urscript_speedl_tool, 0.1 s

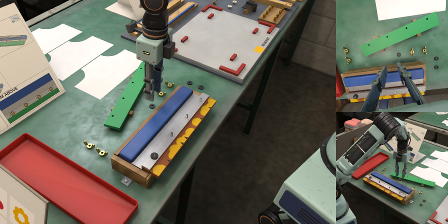R -11 589 687, 0 100 -1, 41 1 91, 34. Base. Camera 1520, 4 70 71, 100 -5 0

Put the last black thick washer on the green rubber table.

speedl(in_tool([-0.104, -0.253, -0.010, 0.01, -0.01, -0.89]), a=5)
rq_move(192)
set_base([0.000, 0.000, 0.00])
